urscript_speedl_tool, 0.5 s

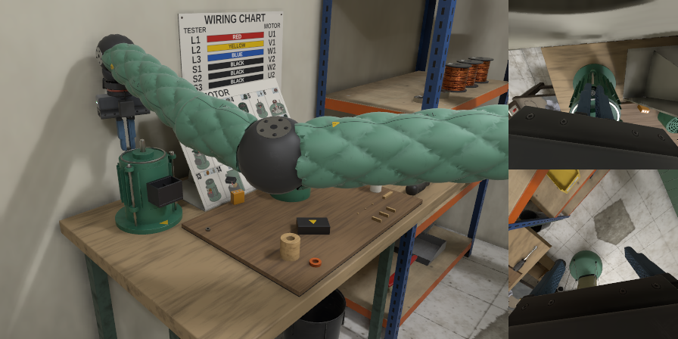R 900 163 1300, 0 100 0, 96 0 29, 110. L -302 323 944, 0 100 0, 88 0 47, 9. Base. Camera 1296, 0 38 93, 100 0 0

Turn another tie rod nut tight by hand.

speedl(in_tool([0.000, 0.000, 0.000, 0.00, 0.00, 0.00]), a=5) # right
rq_move(0) # right
speedl(in_tool([-0.001, -0.007, 0.001, 0.00, 0.00, -1.20]), a=5) # left
rq_move(219) # left
set_base([0.000, 0.000, 0.000])
